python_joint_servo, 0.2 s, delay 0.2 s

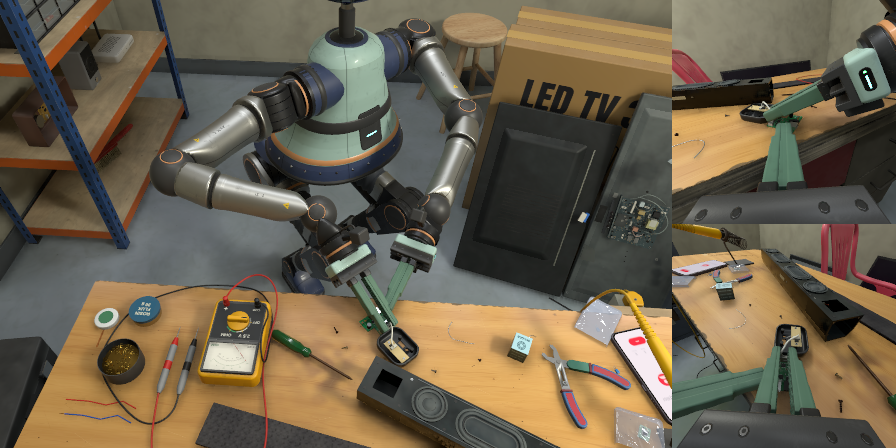R joints 112 76 -115 115 41 -45 -115, 570 -370 752, 87 -4 -49, -5 -100 0, 11. L joints 81 -18 -95 46 126 -4 138, 540 -334 742, 37 -91 -18, -93 -38 0, 0. Torso joints 39. Camera 868 -744 1521, -51 44 -74, 65 76 0
right.servo_j([1.948, 1.335, -2.004, 2.000, 0.710, -0.780, -2.008])
right.gripper.move(0.011)
left.servo_j([1.409, -0.315, -1.651, 0.810, 2.201, -0.073, 2.416])
left.gripper.move(0.000)
torso.move(0.039)

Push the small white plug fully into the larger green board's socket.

right.servo_j([1.946, 1.334, -2.004, 2.000, 0.707, -0.779, -2.006])
right.gripper.move(0.026)
left.servo_j([1.406, -0.321, -1.657, 0.796, 2.203, -0.088, 2.418])
left.gripper.move(0.001)
